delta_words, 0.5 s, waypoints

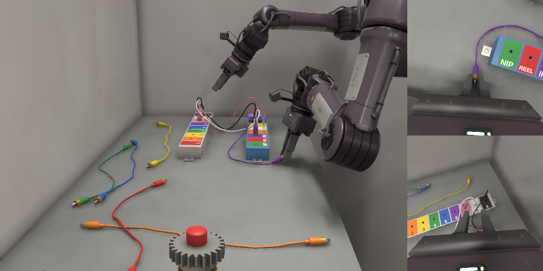R 44 286 1574, -57 79 23, 36 0 93, 27. L 218 410 1216, -30 95 -3, -11 0 99, 13. Base. Camera 437, 0 28 96, 100 1 0

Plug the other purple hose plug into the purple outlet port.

R near 1 L right 6 down 12 near 22 cw 4 close 13
